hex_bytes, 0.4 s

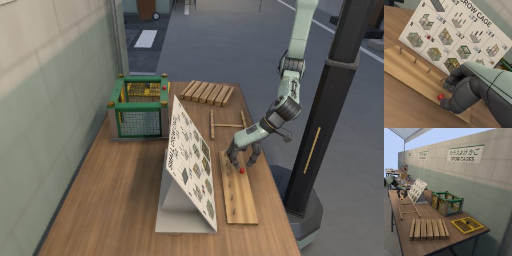R 213 679 799, 0 100 0, -100 0 2, 28, tips 19 33 149, 31 80 150, 9 80 149, -13 48 79. Base. Camera 737, 1 55 84, 100 -3 0

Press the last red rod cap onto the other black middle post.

804801916800800800C1D800800800800800800800800800800800800800800800
